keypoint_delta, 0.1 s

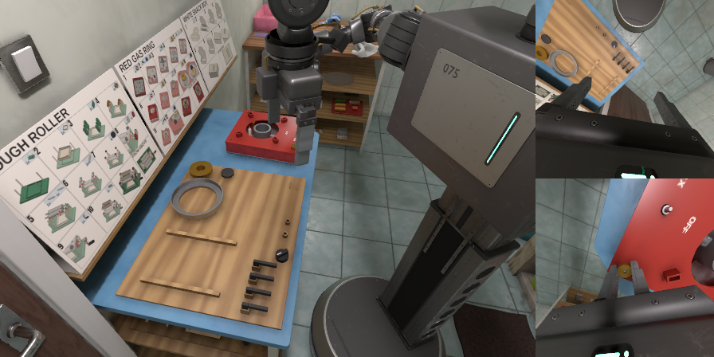R 152 701 1110, 0 100 0, -91 0 -41, 22. L 31 292 413, 0 100 0, 33 0 -94, 110. Base. Camera 779, 0 69 73, 100 0 0

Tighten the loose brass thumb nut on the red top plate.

R501498500513501507487501492 L500500499501500501501500501 B500500500
